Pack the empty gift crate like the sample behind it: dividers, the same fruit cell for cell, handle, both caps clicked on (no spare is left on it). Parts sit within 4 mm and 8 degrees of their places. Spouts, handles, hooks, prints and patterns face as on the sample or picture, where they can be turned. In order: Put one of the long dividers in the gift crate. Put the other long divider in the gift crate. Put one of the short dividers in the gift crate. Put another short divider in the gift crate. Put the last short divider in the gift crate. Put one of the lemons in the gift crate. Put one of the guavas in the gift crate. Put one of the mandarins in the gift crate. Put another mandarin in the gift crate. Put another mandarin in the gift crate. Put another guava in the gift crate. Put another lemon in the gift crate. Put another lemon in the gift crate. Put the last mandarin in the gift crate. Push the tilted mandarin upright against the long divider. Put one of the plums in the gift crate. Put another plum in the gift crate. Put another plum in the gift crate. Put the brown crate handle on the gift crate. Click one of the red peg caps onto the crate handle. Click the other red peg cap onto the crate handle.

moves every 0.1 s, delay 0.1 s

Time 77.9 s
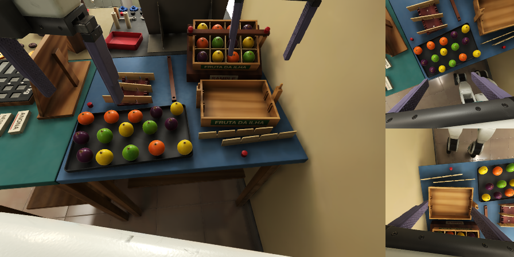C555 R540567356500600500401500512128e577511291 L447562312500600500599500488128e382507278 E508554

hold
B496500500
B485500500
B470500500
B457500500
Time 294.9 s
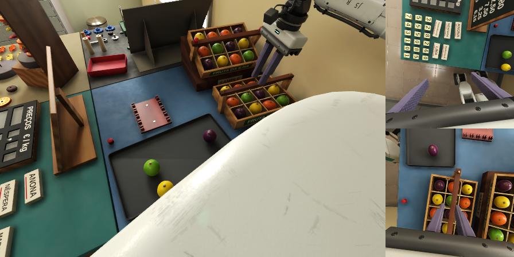C553 R556597375487599501465494593031e610539315 L405563243500600500574500568128e388508171 E458552

R521517458501500491500e517516471
R521522459501500491500
R521524459500501491500
R521524459500501491500
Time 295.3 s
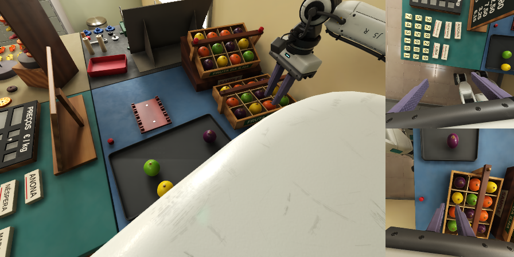C553 R566606357501600504465497594031e618545301 L405563243500600500574500568128e388508171 E458552

R521523459501500492500e511505467
R520523460501500492500e510504467
R517524466500500493500e507500474
R514524472500500494500e505499479
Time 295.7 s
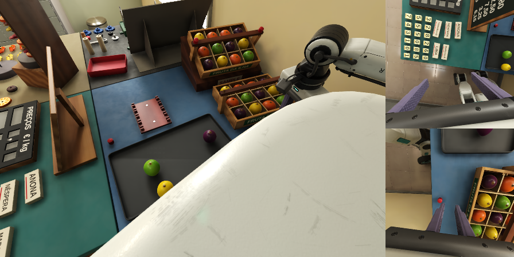C553 R575616340513599506465499594031e623546287 L405563243500600500574500568128e388508171 E458552

R508520483
R503514493
R501507498
hold
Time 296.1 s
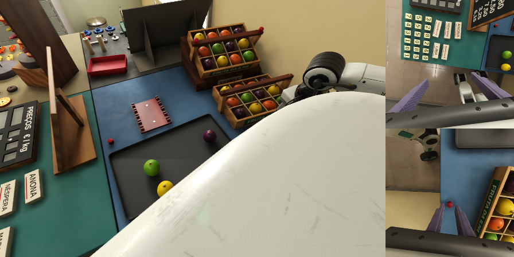C553 R577623335516599506465500594031e623545283 L405563243500600500574500568128e388508171 E458552

R500500501
hold
hold
hold
R500505500
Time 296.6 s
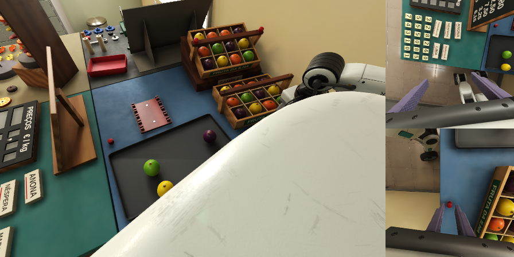C553 R577623335516599506465500594031e623545283 L405563243500600500574500568128e388508171 E458552

R501510499500500499500
R501512499
R500511500
R500507500
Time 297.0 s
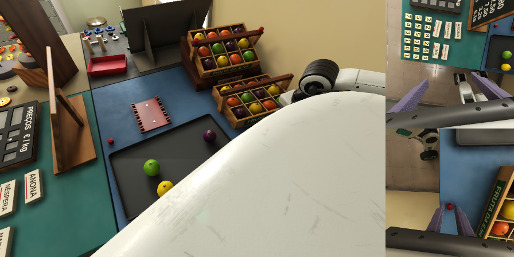C553 R578628335517598506465500594031e623545285 L405563243500600500574500568128e388508171 E458552

Re500504498
hold
hold
R500500500500500500469
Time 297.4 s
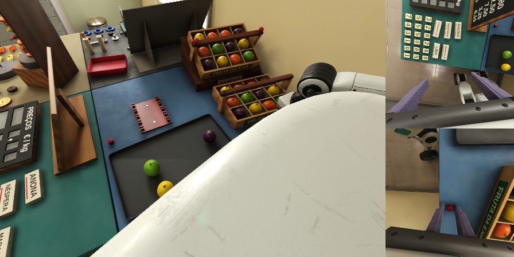C553 R578629335517598506465500594031e623546284 L405563243500600500574500568128e388508171 E458552

hold
hold
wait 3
R500499500
R500495500
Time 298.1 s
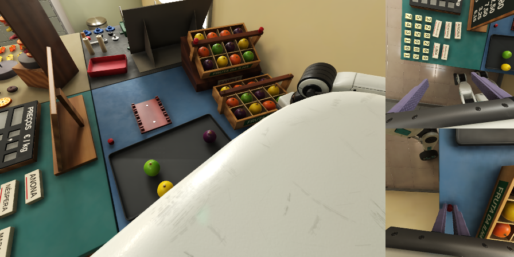C553 R577628335517598506465500594016e623546284 L405563243500600500574500568128e388508171 E458552

R500489501
R502484508
R504481516
R506479528e497501514
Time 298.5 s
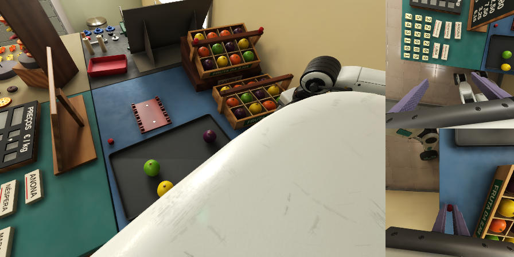C553 R578623337517598506465500594016e623545285 L405563243500600500574500568128e388508171 E458552

R508478537e496501519
R509478542e494498524
R510479544e492496527
R510480544e490496528
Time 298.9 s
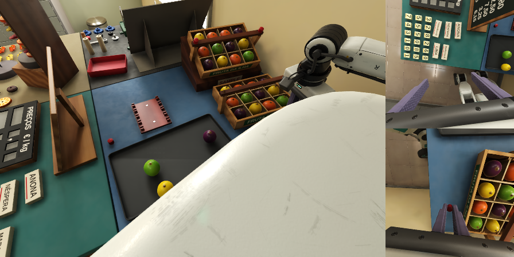C553 R582613354516599505465501594016e620545296 L405563243500600500574500568128e388508171 E458552

R510480543e490494526
R511480543e488493527
R510480544
R510479544501499500500
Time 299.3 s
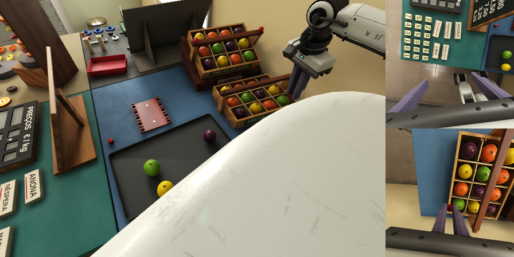C553 R586604373516599505465501594016e614541308 L405563243500600500574500568128e388508171 E458552

R510481543
R510485540
R509490535
R506499523
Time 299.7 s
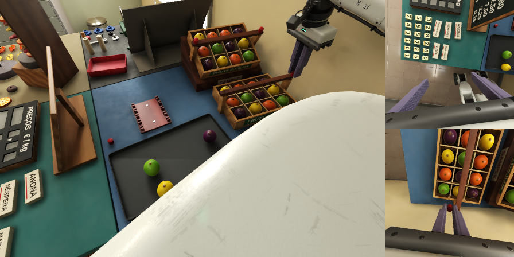C553 R590596392515599505464501593016e606537320 L405563243500600500574500568128e388508171 E458552

R503506511
R502506504501500499500
hold
hold
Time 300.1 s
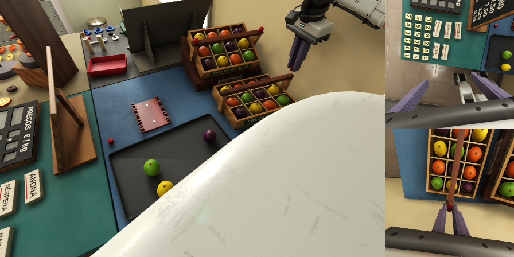C553 R591597397516598506464500593016e604536322 L405563243500600500574500568128e388508171 E458552

hold
R500501499
R500503499
R500505499500501500500
R499505500
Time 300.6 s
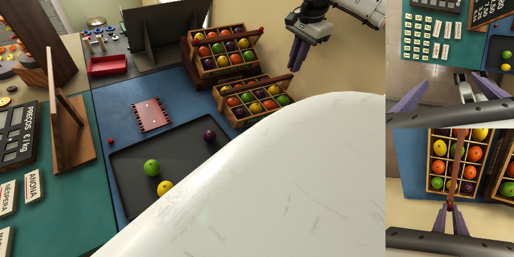C553 R591598396516598506465500594016e605537321 L405563243500600500574500568128e388508171 E458552

R499505500
R500505500
R501504500
R500504500
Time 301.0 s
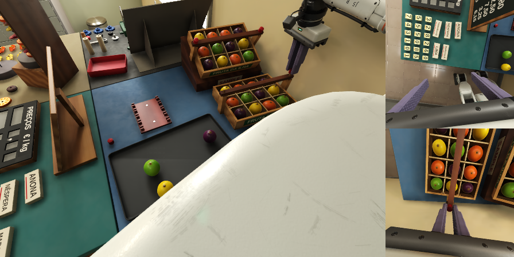C553 R591601396517598506465500594016e605537321 L405563243500600500574500568128e388508171 E458552

R500504500
hold
hold
hold
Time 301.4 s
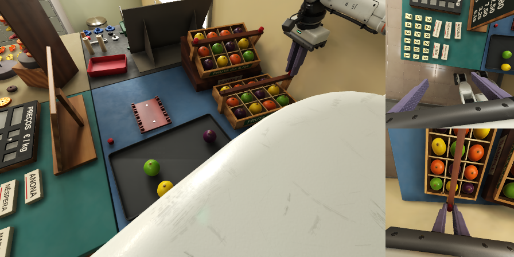C553 R591602396517598506465500594016e605537321 L405563243500600500574500568128e388508171 E458552

R500501500
R500503500
R500504500
R500505500
R500507500
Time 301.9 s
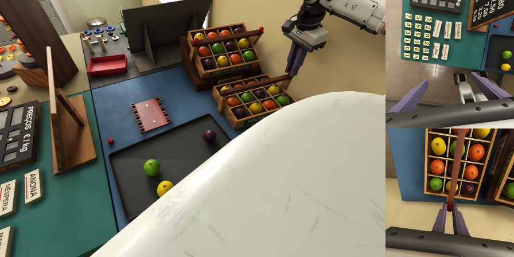C553 R591603397517598506465500594016e605537321 L405563244500600500574500568128e388508171 E458552

R500509500
R500509500
hold
hold
R500508500
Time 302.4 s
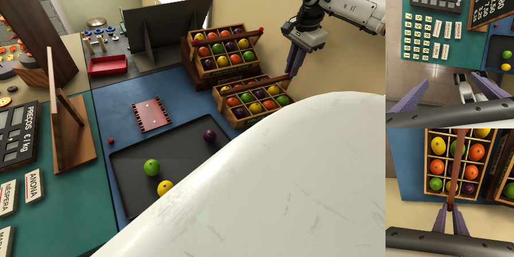C553 R591603397517598507465500594016e605537322 L405563244500600500574500568128e388508172 E458552

R500506500
R500505500
R500503500
R500502500
R500501500
hold
R499500500
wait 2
R500500500500500500515
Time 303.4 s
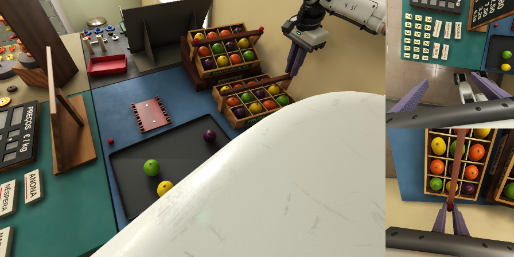C553 R591603396517598506465500594016e605537321 L405563243500600500574500568128e388508171 E458552

hold
hold
hold
R500497500
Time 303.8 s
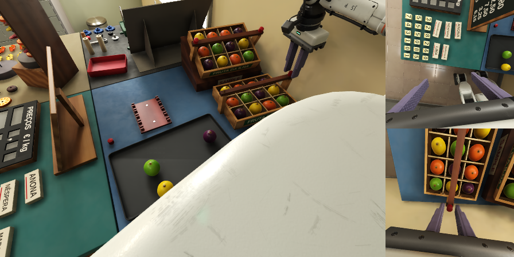C553 R591603396517598506465500594031e605537321 L405563243500600500574500568128e388508171 E458552

R500491500
R491485499
R476481498499499501500
R462485498499499502500
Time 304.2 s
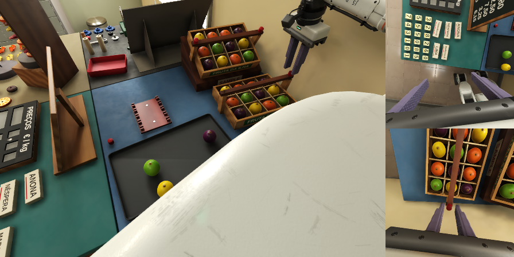C553 R586597396516599506465500594031e604536322 L405563243500600500574500568128e388508171 E458552

R452495497499498503500
R446503496498498504500
R445506496498498505500
R445508496498497505500
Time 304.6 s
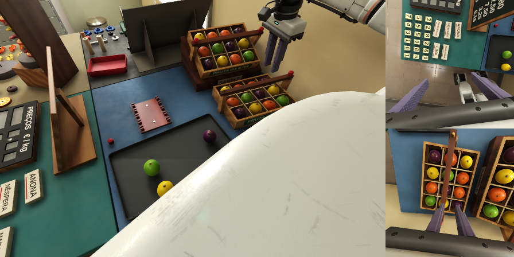C553 R563596394510599504462500592031e597535328 L405563243500600500574500568128e388508171 E458552

R445508496498497505500e479493516 Le500500501
R445508496498497505500
R446507496498498505500
R447508493497498505500
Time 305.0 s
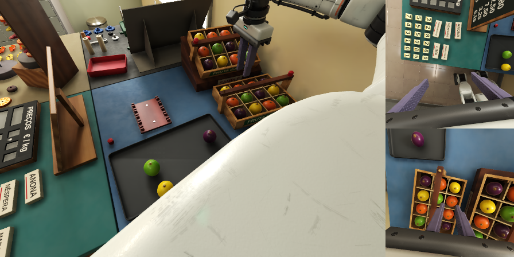C553 R539600392504600501458500591031e587532336 L405563243500600500574500568128e388508171 E458552

R446508491498497505500
R447508489498497505500
R447507487498498506500
R448508485498498506500e475498510
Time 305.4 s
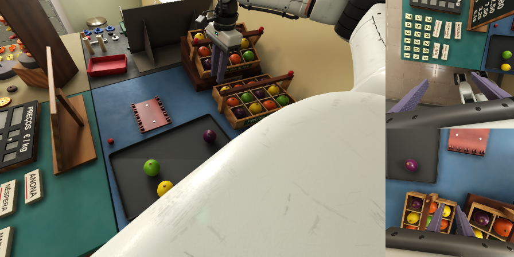C553 R515604387496600498455500589031e575532341 L405563243500600500574500568128e388508171 E458552

R448508483498497505500
R449507481498497505500
R450508479497497505500
R451508477497497505500
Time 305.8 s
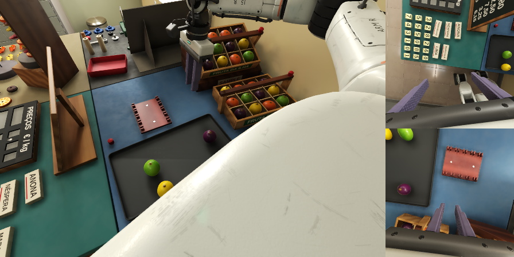C553 R492607378489599493451501587031e563533345 L405563243500600500574500568128e388508171 E458552

R452508475498498505500
R452507473498498505500
R454507471497497505500e475503502
R455507469497497505500e474503502
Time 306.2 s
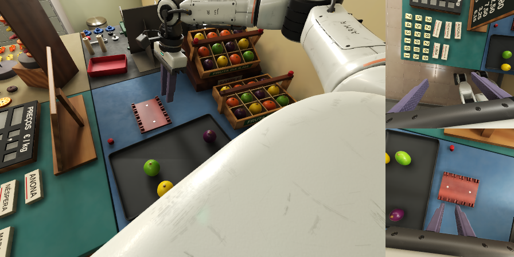C553 R470611366483598489447501585031e551535346 L405563243500600500574500568128e388508171 E458552

R456507468498498505500e474505501
R456507468497498505500e473505500
R456507468497497505500
R456507468498497505500
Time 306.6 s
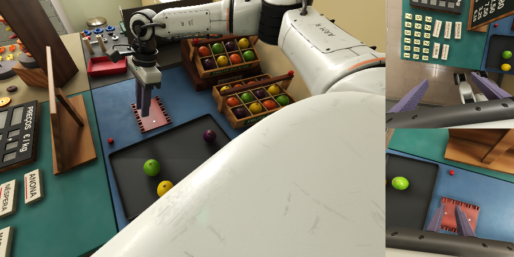C553 R451613351477596484444500583031e539536346 L405563243500600500574500568128e388508171 E458552

R457507468497498504500
R459509470498498503500
R462512472499499503500
R473514479
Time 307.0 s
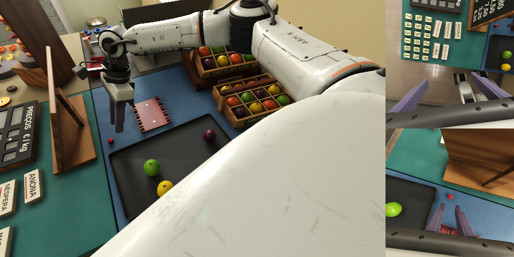C553 R433618337473594480442500581031e524541342 L405563243500600500574500568128e388508171 E458552

R486514490
R495510497
R499505500
hold
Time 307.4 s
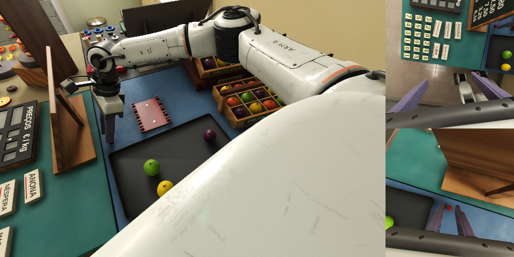C553 R429622334472594480442500581031e520543341 L405563243500600500574500568128e388508171 E458552

hold
hold
R501504500499500500500
R501509501
R501512501
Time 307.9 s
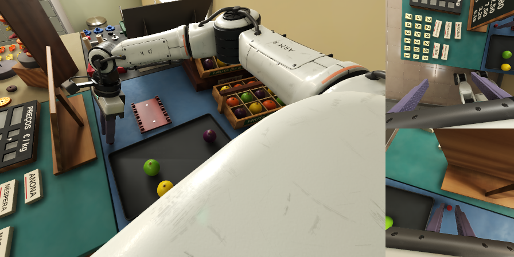C553 R429624334472594480442501581031e521545341 L405563243500600500574500568128e388508171 E458552

R500510500500500501500
R500506499
R500502500
hold
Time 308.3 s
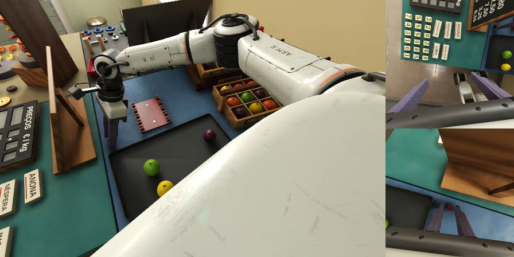C553 R429627334472594479442500581031e521546341 L405563243500600500574500568128e388508171 E458552

hold
R500500500500500500469
hold
hold
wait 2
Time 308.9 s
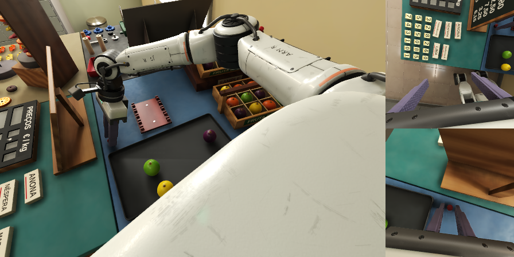C553 R429627334472594479442500581018e521546341 L405563243500600500574500568128e388508171 E458552

hold
R500499500
R500494500
R502489501
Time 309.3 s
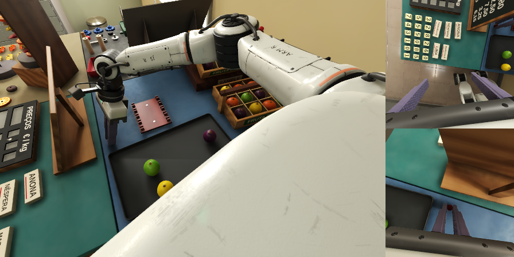C553 R429626334472594479442500581016e521546341 L405563243500600500574500568128e388508171 E458552

R510485503
R519482507
R531482512500502500500
R541484515500503499500
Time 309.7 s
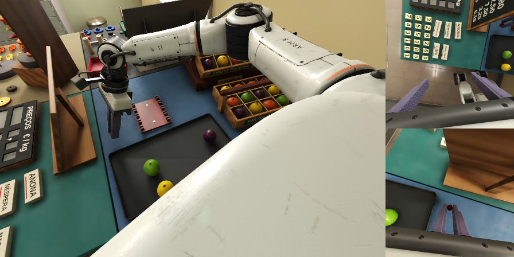C553 R437619338471594480443500582016e531541344 L405563243500600500574500568128e388508171 E458552

R545485516499503499500e544487507
R546486517499504500500
R546487517499504500500
R546486517500503499500
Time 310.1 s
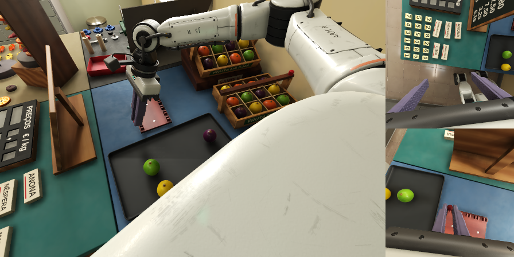C553 R458612346469593482448500585016e552537346 L405562243500600500574500568128e388508171 E458552

R546486517500503499500
R546487517500504499500
R546487517499504499500
R546486517499504500500e539494487
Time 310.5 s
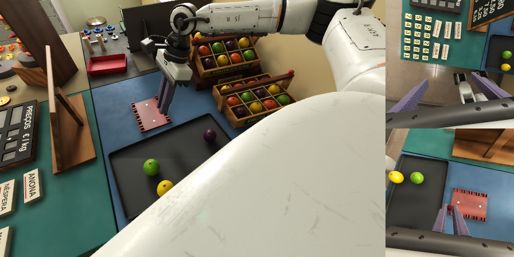C553 R478606353469594484453500588016e571535343 L405562243500600500574500568128e388508171 E458552

R546487517500504500500
R547487518500503499500
R546487517500503499500
R545486517500504500500
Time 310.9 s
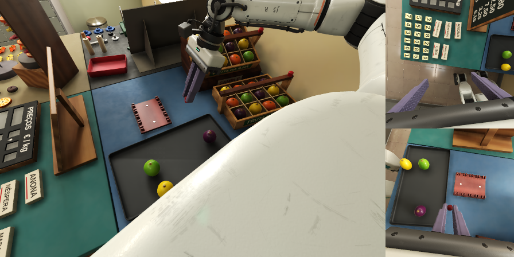C553 R499600361468594485458500591016e587535336 L405563243500600500574500568128e388509171 E458552

R546487517500504500500
R546488518500504499500
R542491516500503499500
R536495514500502499500
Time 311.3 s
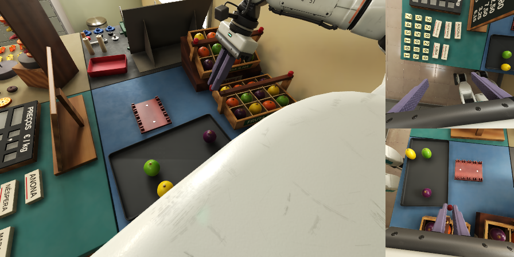C553 R519595369467594487463500593016e598535328 L405563243500600500574500568128e388508171 E458552

R524502509
R512508504
R503507502
hold
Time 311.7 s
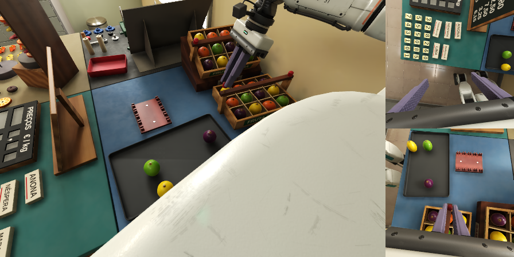C553 R526597372468594487464500593016e600536326 L405563243500600500574500568128e388508171 E458552

hold
hold
R500501500
R500503500500501501500
R499505500
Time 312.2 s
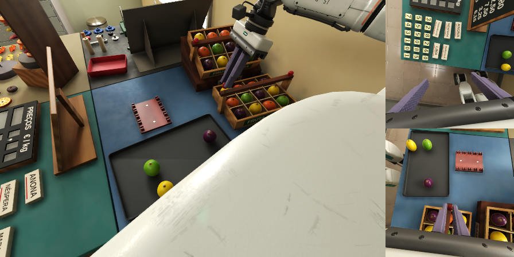C553 R526598372467594488465500594016e600536326 L405563243500600500574500568128e388508171 E458552

R499505500
R500505500
R500504500
R500504500
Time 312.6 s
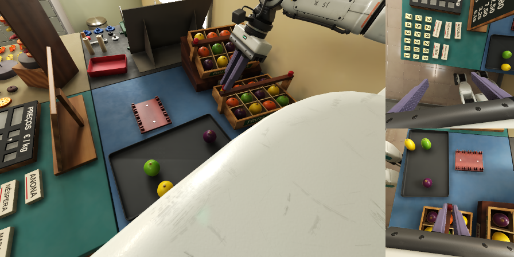C553 R526600372467594488465500594016e600536326 L405563243500600500574500568128e388508171 E458552

R500504500
R500504500
hold
hold
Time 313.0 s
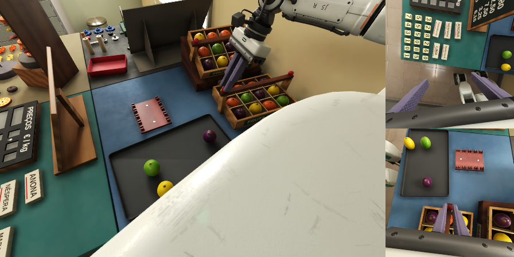C553 R526601372467594488465500594016e600536326 L405563243500600500574500568128e388508171 E458552

hold
R500501500
R500503500
R500505500
R500505500
R500507500
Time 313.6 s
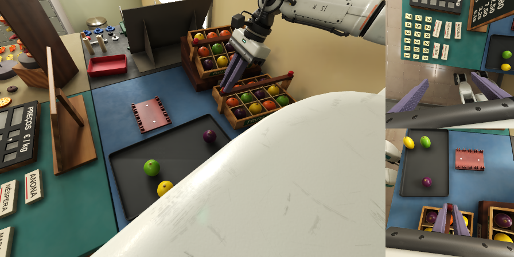C553 R526602372467594488465500594016e600536326 L405563243500600500574500568128e388508171 E458552

R500509500
R500509500
R500510500
hold
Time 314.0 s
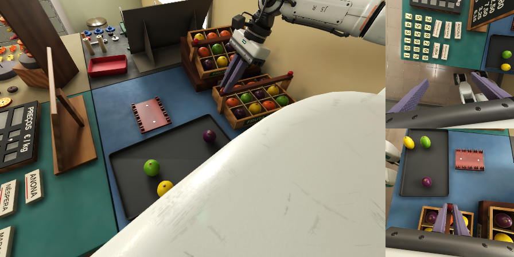C553 R526602372466593488465499594016e600536326 L405563244500600500574500568128e388509172 E458552

hold
R500508500
R500507500
R500505500
R500504500
R500502500
R500501500
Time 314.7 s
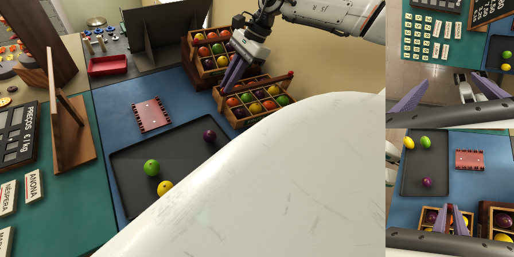C553 R526602372467593488465500594016e600536326 L405563243500600500574500568128e388508171 E458552

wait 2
R500501500500500500540
R500501500500500500540
R500501500500500500540
R500501500500500500540
R500501500500500499540
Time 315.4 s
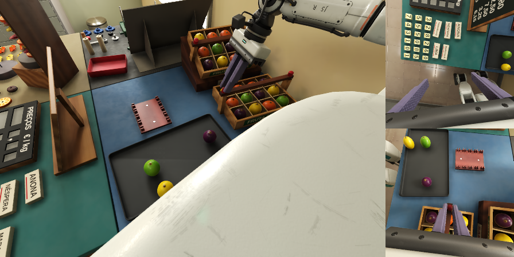C553 R526602372466593488465500594037e600536326 L405563243500600500574500568128e388508171 E458552

R500500500500500500533
R499499500
R500499500500500500500
hold
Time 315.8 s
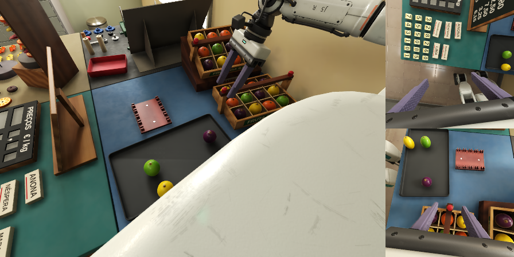C553 R526602372467593488465500594070e600536326 L405563243500600500574500568128e388508171 E458552

hold
R500497500
R500490501
R506482505
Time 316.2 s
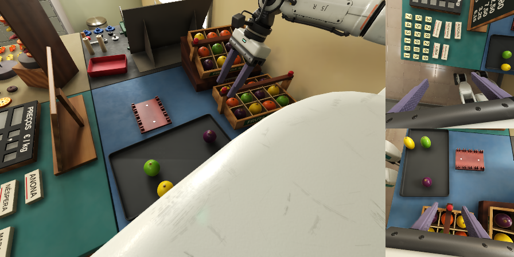C553 R526600372467594488465500594070e600536326 L405563243500600500574500568128e388508171 E458552

R518474512
R529472519
R536473524
R538476526
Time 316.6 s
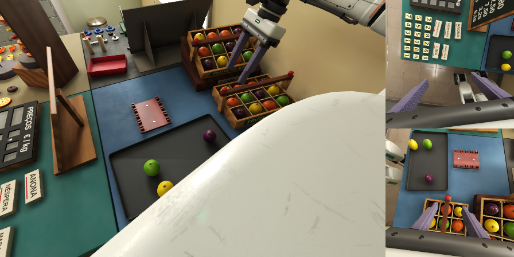C553 R537588380466593488465500594070e600535326 L405563243500600500574500568128e388508171 E458552

R536477525
R529482520
R520489513
R511495507
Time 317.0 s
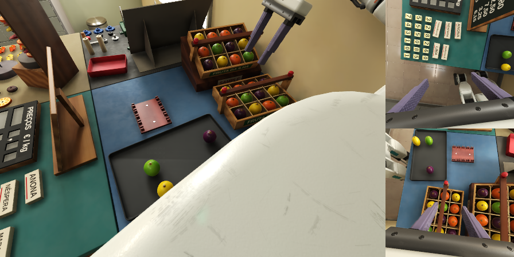C553 R550580389466593487465500594070e598534328 L405563243500600500574500568128e388508171 E458552

R504498503
R500500501
hold
hold
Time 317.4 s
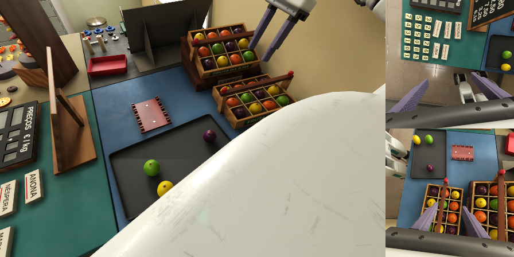C553 R551580389467593488465500594070e597534328 L405563243500600500574500568128e388508171 E458552

hold
hold
hold
hold
